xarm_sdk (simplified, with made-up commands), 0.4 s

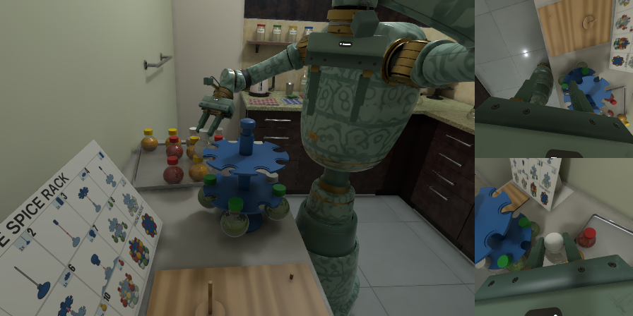R 535 -45 210, 57 49 -66, 65 -76 1, 35. L 422 403 391, 1 0 -100, 75 -67 1, 60. Base. Camera 738 778 510, -33 -84 -42, -94 34 4
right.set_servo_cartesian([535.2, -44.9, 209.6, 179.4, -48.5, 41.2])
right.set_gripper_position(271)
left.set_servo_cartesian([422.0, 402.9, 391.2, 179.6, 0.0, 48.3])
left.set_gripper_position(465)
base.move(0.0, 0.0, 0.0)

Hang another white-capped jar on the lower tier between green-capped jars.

right.set_servo_cartesian([508.9, 1.1, 141.4, 179.8, -48.8, 50.2])
right.set_gripper_position(196)
left.set_servo_cartesian([422.1, 402.7, 391.3, 179.6, 0.0, 48.3])
base.move(0.0, -0.2, 0.0)
